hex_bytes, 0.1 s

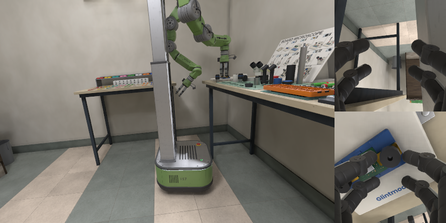R 470 70 1326, 0 100 0, -46 0 -89, 29, tips 18 -23 147, 18 23 146, -18 23 146, -18 -22 146. L 89 210 1411, -66 74 14, -20 0 -98, 49, tips 18 33 147, 18 -33 146, -18 -33 146, -18 33 146. Base. Camera 943, -2 26 97, 100 8 0

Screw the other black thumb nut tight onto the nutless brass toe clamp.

7FB83A80180080153BC4B8008008008008008008008008008008008008008008008008008009AE800800800800800800800800800800800800800800800
